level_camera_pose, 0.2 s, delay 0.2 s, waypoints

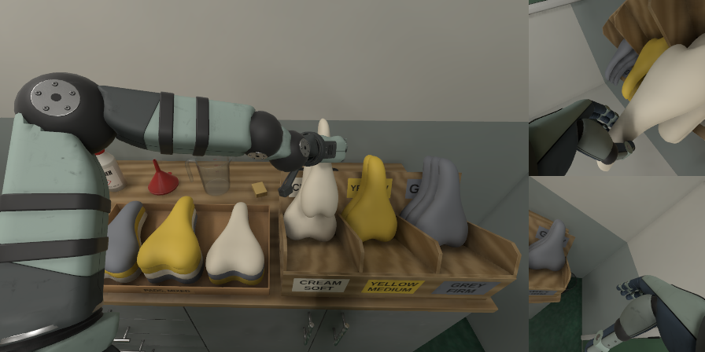R 531 207 116, 1 100 0, 74 -1 67, 81, tips 13 -10 103, 18 89 104, 3 90 105, -11 90 102. L 141 332 471, 3 50 87, -100 -1 5, 28, tips 13 -19 104, 17 -60 105, 4 -60 105, -10 -59 101. Base. Head 23 41. Camera 1547, 0 66 75, 100 0 0
R633552279501600500574499567081t500500500i500500500m500500500r500500500 L535583368503550587400499505028t500500500i500500500m500500500r500500500 B500500500 E500500

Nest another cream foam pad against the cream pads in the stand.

R633552279501600500574499568081 L535591364503550586400499505014t501487497i500507498m500503499r500502500
